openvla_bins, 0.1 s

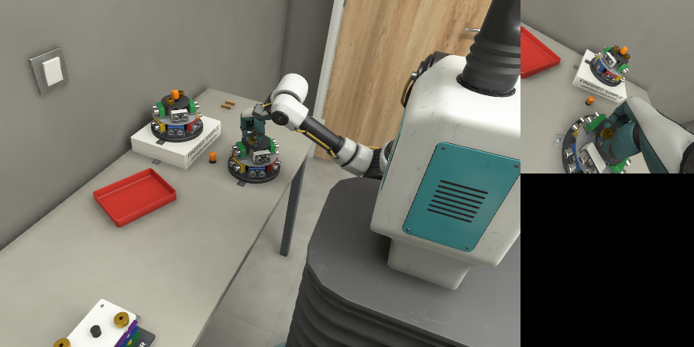R -26 -96 1104, -9 78 62, -73 -47 49, 6, tips 16 32 124, 15 62 125, 7 44 66, -10 41 58, -21 41 53. Base. Camera 737, 7 -78 -63

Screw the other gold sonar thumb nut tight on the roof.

128 128 129 126 158 153 0 128 128 128 128 128 128 128 128 128 128 128 128 128 128 128 128 128 128
